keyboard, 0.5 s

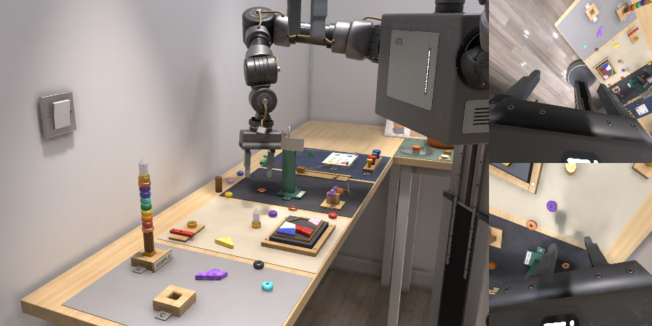R 36 436 1317, -6 100 -5, -98 -7 -21, 52. L 94 24 785, 0 100 0, -18 0 98, 110. Base. Camera 542, 0 29 96, 100 1 0

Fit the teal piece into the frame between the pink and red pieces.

R> a29 w136 k2 e16 j1
